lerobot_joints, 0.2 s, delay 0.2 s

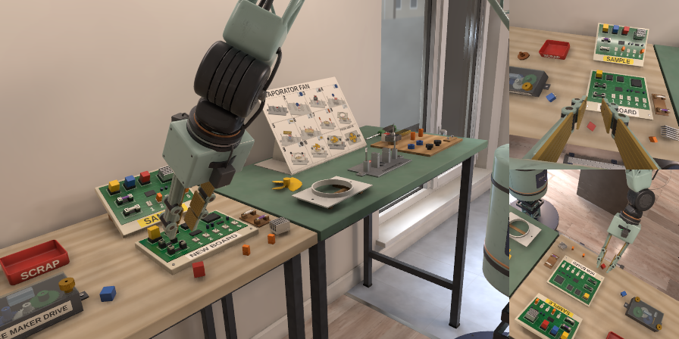R joints 18 42 102 120 -37 121, 786 -432 112, 4 -57 -82, -100 -2 -3, 38. Torso joints 119. Base. Camera 1129 230 446, -60 -74 -31, -75 65 -8
{"j1.pos": 17.9, "j2.pos": 42.3, "j3.pos": 102.3, "j4.pos": 119.8, "j5.pos": -37.5, "j6.pos": 121.5, "grip.pos": 21, "t1.pos": 119.1, "forward.pos": 0.0, "left.pos": 0.0, "turn_left.pos": 0.0}

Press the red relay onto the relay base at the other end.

{"j1.pos": 15.7, "j2.pos": 45.3, "j3.pos": 94.8, "j4.pos": 134.4, "j5.pos": -48.5, "j6.pos": 124.3, "grip.pos": 21, "t1.pos": 119.1, "forward.pos": 0.1, "left.pos": 0.0, "turn_left.pos": 0.0}
